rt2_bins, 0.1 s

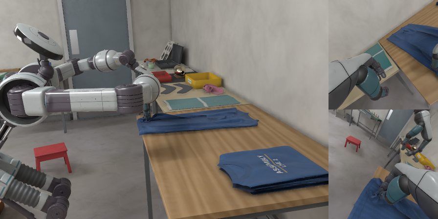R 685 148 30, 0 0 -100, 7 100 0, 0, tips 21 48 153, 29 63 155, 7 63 154. L 730 381 139, 0 -1 -100, -100 8 0, 30, tips 21 -33 153, 30 -83 155, 6 -83 154. Base. Camera 446 -1665 608, 18 94 -28, 98 -20 -5

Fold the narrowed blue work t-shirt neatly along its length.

0 128 127 127 128 128 128 224 127 116 130 129 137 130 128 134 129 128 128 128 128 128 128 192 128 128 128 128 128 128 128 128 128 128 128 128
